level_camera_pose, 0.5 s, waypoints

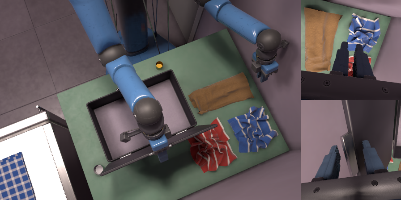R 34 934 42, 18 88 -43, -35 47 81, 44. L 449 1072 344, 24 93 -27, 37 -34 -87, 14. Base. Camera 1339, 0 97 22, 100 0 0
R509733260518588457465547581044 L612768336524593473537466413014 B500500500

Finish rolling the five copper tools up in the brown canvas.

R510734256518589458465546582044
